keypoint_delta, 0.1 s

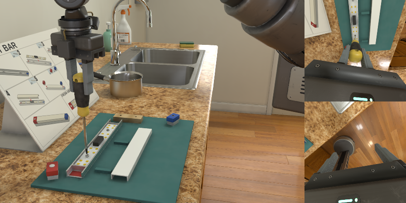R 333 114 1261, 0 100 0, 56 0 83, 110. L -160 227 692, 0 100 2, 87 0 -49, 31. Camera 427, 0 35 94, 100 0 0

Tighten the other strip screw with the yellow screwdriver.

R500500500 L502499501473500525522500475
